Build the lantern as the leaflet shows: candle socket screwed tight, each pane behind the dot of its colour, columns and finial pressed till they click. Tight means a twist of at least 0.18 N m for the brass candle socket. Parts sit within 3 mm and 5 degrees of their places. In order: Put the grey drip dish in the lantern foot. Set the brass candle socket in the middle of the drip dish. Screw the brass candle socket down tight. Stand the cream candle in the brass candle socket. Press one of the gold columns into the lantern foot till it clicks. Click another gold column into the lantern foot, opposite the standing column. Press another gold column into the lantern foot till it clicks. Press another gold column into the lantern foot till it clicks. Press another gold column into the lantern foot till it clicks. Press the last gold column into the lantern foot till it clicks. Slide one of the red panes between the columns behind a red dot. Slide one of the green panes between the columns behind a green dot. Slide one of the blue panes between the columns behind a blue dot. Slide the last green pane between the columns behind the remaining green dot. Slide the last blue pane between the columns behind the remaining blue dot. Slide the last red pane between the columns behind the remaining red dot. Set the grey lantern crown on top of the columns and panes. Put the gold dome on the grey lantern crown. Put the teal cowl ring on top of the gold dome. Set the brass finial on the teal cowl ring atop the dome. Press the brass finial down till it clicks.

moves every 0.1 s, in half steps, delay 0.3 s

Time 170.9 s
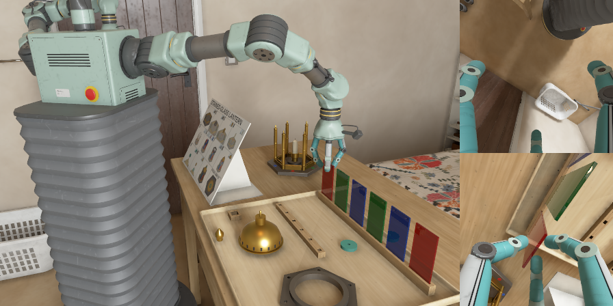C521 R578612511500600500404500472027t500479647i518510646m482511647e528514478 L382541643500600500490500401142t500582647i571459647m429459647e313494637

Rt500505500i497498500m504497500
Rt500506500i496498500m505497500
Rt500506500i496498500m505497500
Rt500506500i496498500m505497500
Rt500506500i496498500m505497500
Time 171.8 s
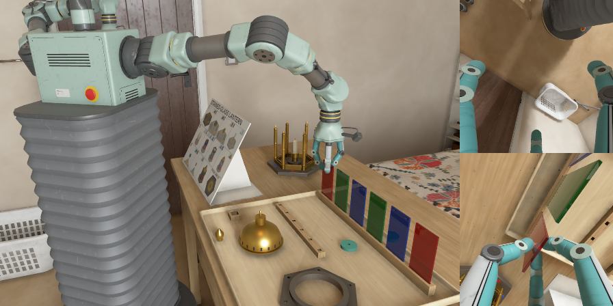C521 R578613510501600500404501472010t500488647i513507647m489507647e528514479 L382541643500600500490500401142t500582647i571459647m429459647e313494637

Ri494496499
Ri494496499
Rt500504498i496497497m504497498
Rt500508496i492495494m509495495
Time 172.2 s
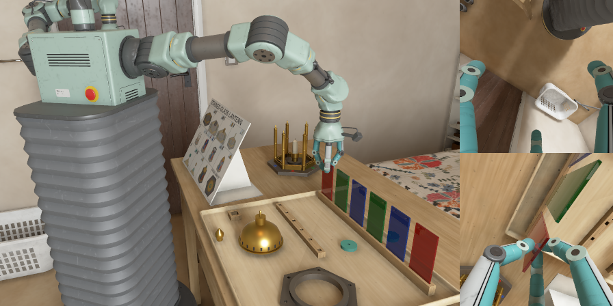C521 R578613510501600500404501472007t500488647i509506647m490506647e528514479 L382541643500600500490500401142t500582647i571459647m429459647e313494637

Rt500512494i488492491m513492492
Rt500512494
hold
hold
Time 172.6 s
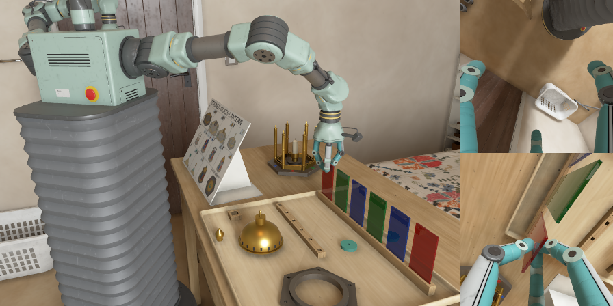C521 R578613510501600500404501472003t500488647i506505646m492505646e528514479 L382541643500600500490500401142t500582647i571459647m429459647e313494637

R497478499i489491492e496498493
R497458499e491494486
R497436499e488484483
R496422501
R497404511500496500500
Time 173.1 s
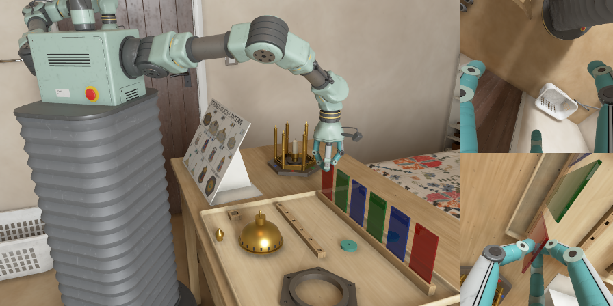C521 R578612511500600500404500472002t500489646i506505646m493505645e528514478 L382541643500600500490500401142t500582647i571459647m429459647e313494637

R501388525500492500500
R507384548500486500500
R510390572500480500500
R513410596502472499500
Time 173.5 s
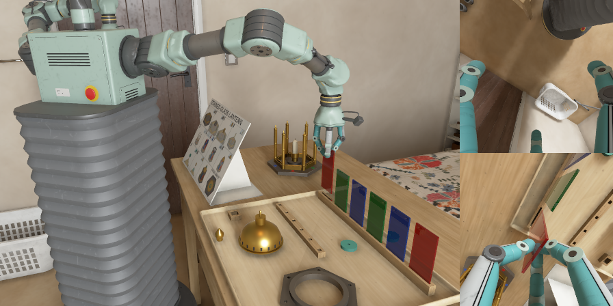C521 R578597512501600500405501470001t500489646i505505646m493505645e525509475 L382541643500600500490500401142t500582647i571459647m429459647e313494637

R516430612502468499500
R517450622502464499500
R517462627502462499500e548552579
R513468628502462499500
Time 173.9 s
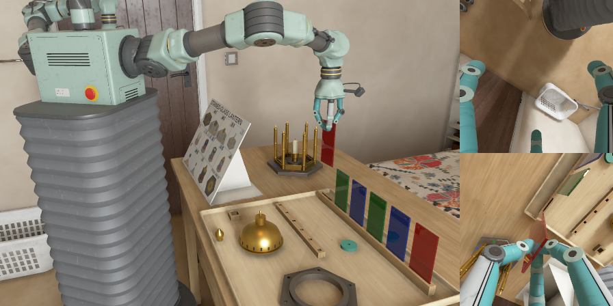C521 R580582524501600501409501459001t500489646i505505646m493505645e526505478 L382541643500600500490500401142t500582647i571459647m429459647e313494637

R508470625502462499500
R502472619502464499500i490491492
R496474614502466499500e535628613
R490474614504468499500e524602618
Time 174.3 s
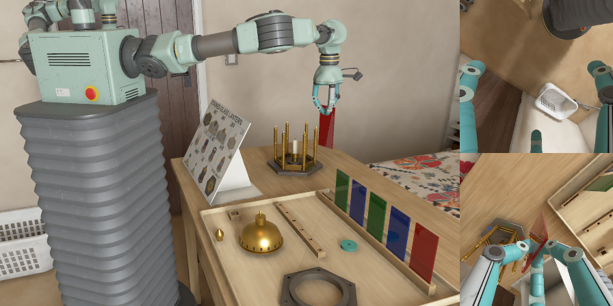C521 R583576545501600501420501441001t500489646i505504646m493505645e533512491 L382541643500600500490500401142t500582647i571459647m429459647e313494637

R483468621503466497500e518556624
R477464633503462497500e513520628
R470462633501462496500e506494620
R467466628501462496500t501511494i491491493e503474610
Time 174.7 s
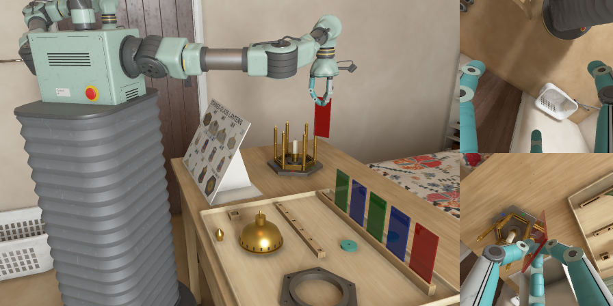C521 R583573563500600503432502426001t500489646i506504646m493505645e539530506 L382541643500600500490500401142t500582647i571459647m429459647e313494637

R460468628501462497500e496468606
R459478624501462497500e493466605
R457496623503462497500e486474601 Le505500503
R461528611503466497500e485492586
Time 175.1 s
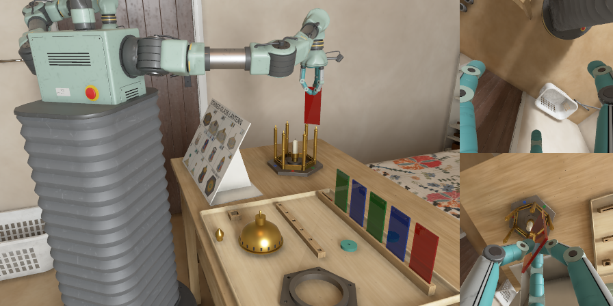C521 R578567589501600503453503412001t500489646i506504646m493505645e541530530 L382541644500600500490500401142t500582647i571459647m429459647e313494637

R467566590503472497500
R476596564502482499500
R485618534502490499500
R492628513
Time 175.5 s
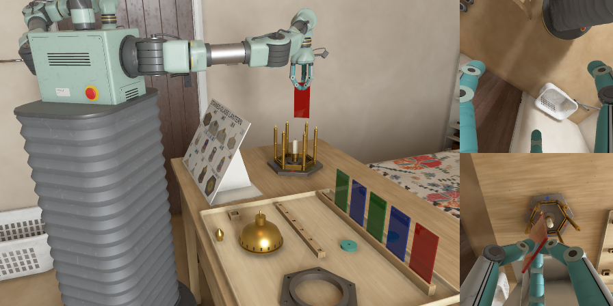C521 R573569606501600504470504405001t500489646i506504646m493505645e539527542 L382541643500600500490500401142t500582647i571459647m429459647e313494637

R496628501
R495616497
R497590497
R497560497
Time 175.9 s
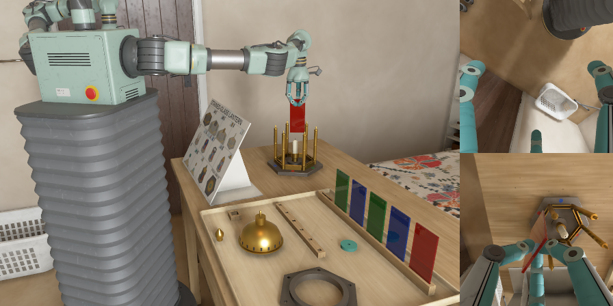C521 R571592613501600505476505403001t500489646i506504646m493505645e537538547 L382541643500600500490500401142t500582647i571459647m429459647e313494637

R497528499t501512494i491491494m509492494
hold
hold
R495496497
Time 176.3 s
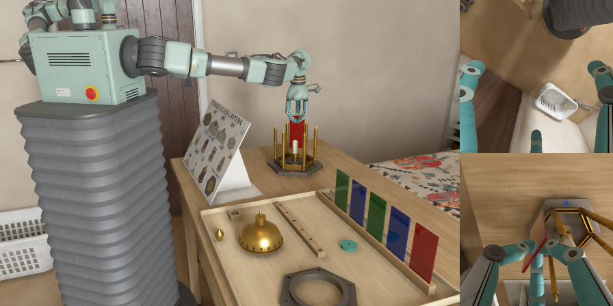C521 R571604613501600505476505403001t500489646i506504646m493505645e536543547 L382541643500600500490500401142t500582647i571459647m429459647e313494637

hold
hold
R497498490498500501500
R495500483496500501500
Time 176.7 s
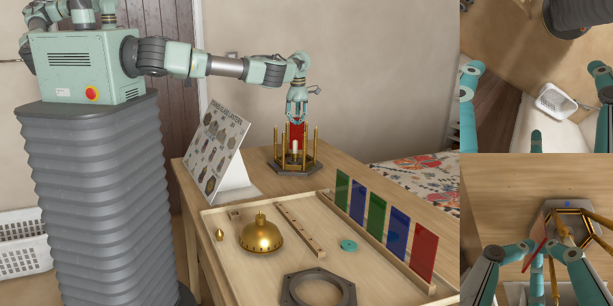C521 R570605613501600505476505403001t500489646i506504646m493505645e536544547 L382541643500600500490500401142t500582647i571459647m429459647e313494637

R494500475
R492500473t501512493
R493500477
R492502482t501512493
Rt501512493
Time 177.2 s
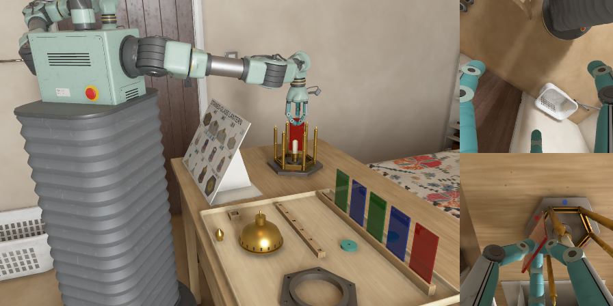C521 R570606611501600504476504403001t500489646i506504646m493505645e536544546 L382541643500600500490500401142t500582647i571459647m429459647e313494637

Rt501512493
Rt501512493
Rt501512493
Rt501512493
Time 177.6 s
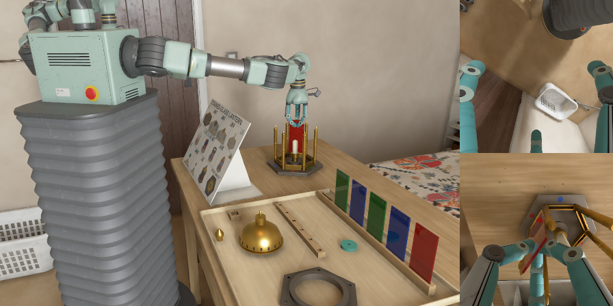C521 R569606607501600503476503403001t500489646i506504646m493505645e537544542 L382541643500600500490500401142t500582647i571459647m429459647e313494637

Rt501512493
R499496496t501512494m508493494
R498496494500502500500t501512494
R498496494t501512493
Rt501513493
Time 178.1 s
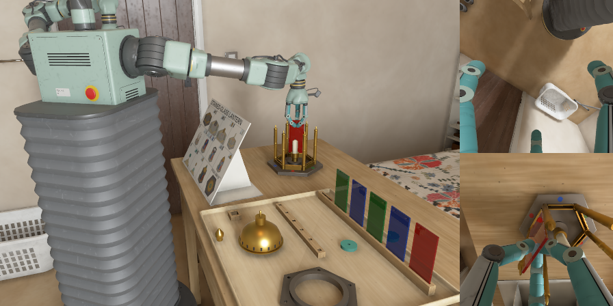C521 R569606607500600503476503403001t500489646i506504646m493505645e537544542 L382541643500600500490500401142t500582647i571459647m429459647e313494637

Rt501513493
Rt501512494
Rt501512494
Rt501512494
Rt501513493
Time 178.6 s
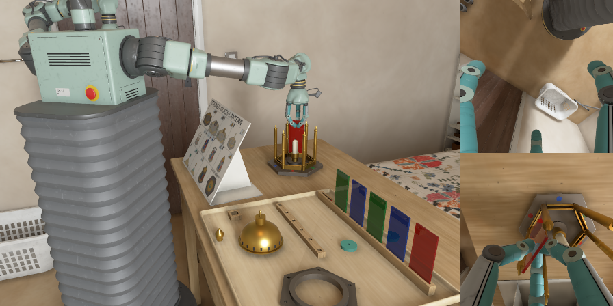C521 R570606607500600503475503403001t500489646i506504646m493505645e537544542 L382541643500600500490500401142t500582647i571459647m429459647e313494637

R497498499t501513493
R497502499t501512493i492490493
R497506499t501512493
R497510499t501512494
R497514499t501513494i492491494m508493495
R497516499t501513494
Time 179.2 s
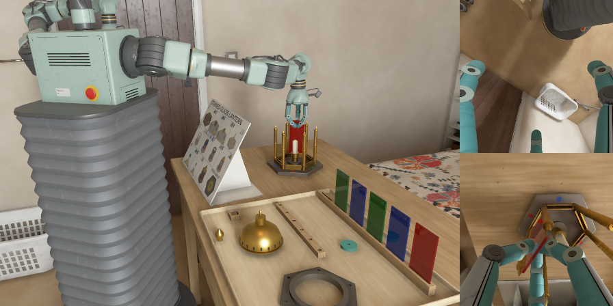C521 R570607607500600503475503403001t500489646i506504646m493505645e537545542 L382541643500600500490500401142t500582647i571459647m429459647e313494637

R497514499t501513494
R497510499t501512493
Rt501512493
Rt501512493
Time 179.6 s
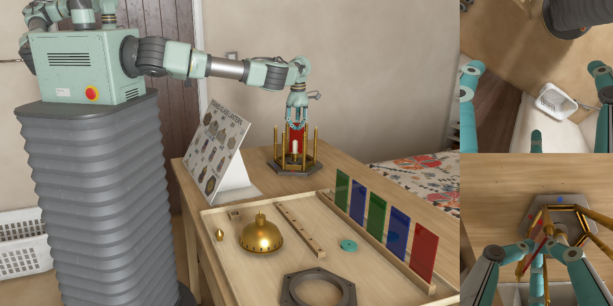C521 R570610607500600503475503403001t500489646i506504646m493505645e537546542 L382541643500600500490500401142t500582647i571459647m429459647e313494637

Rt501512493
Rt501512493
Rt501512493
Rt501512494
Rt501512494
